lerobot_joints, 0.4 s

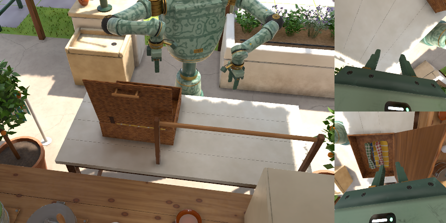R joints 96 61 -79 105 -133 130 102, 426 -326 525, 6 -1 -100, 97 -24 6, 30. L joints 84 25 -97 93 113 -96 8, 446 93 335, 0 -1 -100, -100 -1 0, 54. Torso joints 600. Base. Camera 1574 -593 1474, -66 18 -73, 27 96 0
{"right_j1.pos": 96.1, "right_j2.pos": 60.9, "right_j3.pos": -78.6, "right_j4.pos": 105.2, "right_j5.pos": -132.8, "right_j6.pos": 129.5, "right_j7.pos": 102.2, "right_grip.pos": 27, "left_j1.pos": 83.6, "left_j2.pos": 25.3, "left_j3.pos": -96.7, "left_j4.pos": 92.8, "left_j5.pos": 112.7, "left_j6.pos": -96.1, "left_j7.pos": 7.8, "left_grip.pos": 49, "t1.pos": 599.5, "forward.pos": 0.0, "left.pos": 0.0, "turn_left.pos": 0.0}

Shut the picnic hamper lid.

{"right_j1.pos": 104.2, "right_j2.pos": 61.7, "right_j3.pos": -83.8, "right_j4.pos": 90.8, "right_j5.pos": -135.6, "right_j6.pos": 134.9, "right_j7.pos": 88.5, "right_grip.pos": 27, "left_j1.pos": 83.6, "left_j2.pos": 25.3, "left_j3.pos": -96.7, "left_j4.pos": 92.8, "left_j5.pos": 112.7, "left_j6.pos": -96.1, "left_j7.pos": 7.8, "left_grip.pos": 49, "t1.pos": 599.5, "forward.pos": -0.1, "left.pos": -0.2, "turn_left.pos": 0.0}
